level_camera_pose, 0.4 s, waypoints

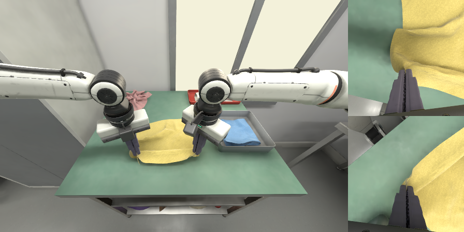R 85 383 228, 0 100 0, -70 0 71, 2. L -140 384 225, -1 100 0, 92 0 40, 2. Base. Head 0 43. Camera 456, 0 68 73, 100 0 0
R521596307500600500430500571002 L465596306499600500592500540002 B500500500 E500500

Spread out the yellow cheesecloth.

R521607297500600500430500571000 L465607296500600500592500540000
